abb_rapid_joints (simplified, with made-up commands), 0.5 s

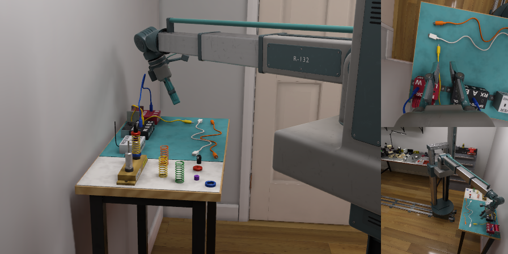R joints -2 87 226 190 -21 -100 -59, 879 -46 102, -20 -35 -91, -87 50 0, 24. Torso joints 707. Base. Camera -562 971 550, 76 -57 -30, -60 -80 1
MoveAbsJ [-2.2,87.1,226.3,190.5,-20.6,-99.6,-58.9], v10, fine, tool0;
g_MoveTo 23.5;
Set_torso [706.6];
Set_base [0.0,0.0,0.0];

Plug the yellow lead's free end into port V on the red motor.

MoveAbsJ [-4.7,82.1,251.4,216.1,-36.3,-105.4,-59.3], v300, fine, tool0;
Set_base [-0.1,-0.1,0.0];
